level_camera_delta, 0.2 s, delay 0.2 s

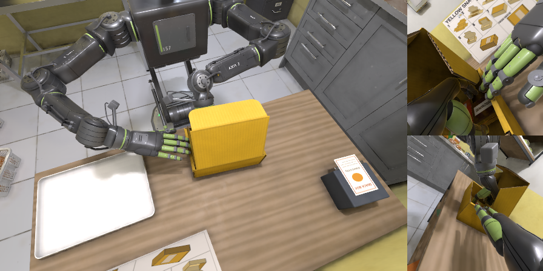R -135 585 248, 24 97 1, 97 -24 4, 30, tips 56 104 75, 27 143 97, 4 154 102, -18 144 97, -40 124 85. L 9 581 249, 5 98 -19, -22 19 96, 64, tips 15 -7 124, 24 -87 125, 6 -87 125, -10 -40 66, -21 -39 60. Base. Camera 1447, 1 89 46, 100 -1 0

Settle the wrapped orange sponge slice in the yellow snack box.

R499504500500500502496t499501499i500499501m500494506r500500500l500501499 L498526498512500502501t500500500i500500500m500499500r500500500l499500500 B500500500
